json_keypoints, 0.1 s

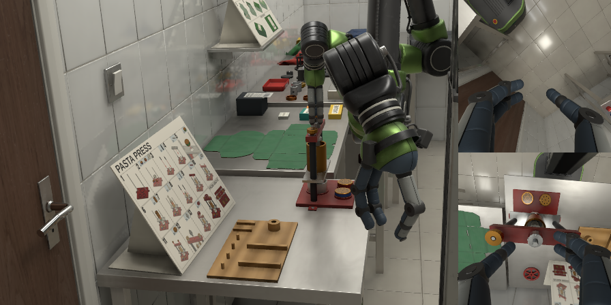R 285 -200 1025, 0 0 -100, -17 99 0, 61, tips 0 -40 145, 12 38 147, -12 39 147. L 61 677 1109, 0 0 -100, -70 72 0, 36, tips 0 27 145, 12 -26 146, -12 -26 147. Base. Camera 37 1556 1522, 26 -91 -32, -96 -26 -7
{"right": {"points": [285.4, -199.6, 1144.7, 292.2, -239.6, 1024.7, 278.4, -159.8, 1024.6], "thumb": [0.0, -39.8, 145.3], "index": [11.5, 38.1, 146.7], "middle": [-11.5, 38.5, 147.0]}, "left": {"points": [60.3, 676.8, 1229.5, 41.0, 696.9, 1109.4, 80.2, 656.7, 1109.5], "thumb": [0.0, 27.5, 145.2], "index": [11.5, -25.6, 146.4], "middle": [-11.5, -26.0, 146.7]}, "base": [0.0, 0.0, 0.000]}

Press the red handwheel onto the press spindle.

{"right": {"points": [298.7, -199.8, 1156.7, 310.1, -242.1, 1036.6, 287.5, -156.8, 1036.8], "thumb": [0.0, -42.2, 145.2], "index": [11.5, 41.9, 146.6], "middle": [-11.5, 42.4, 146.8]}, "left": {"points": [60.2, 676.9, 1229.5, 40.7, 697.1, 1109.4, 80.2, 656.6, 1109.5], "thumb": [0.0, 26.9, 145.2], "index": [11.5, -25.9, 146.5], "middle": [-11.5, -26.3, 146.8]}, "base": [0.0, 0.2, 0.000]}
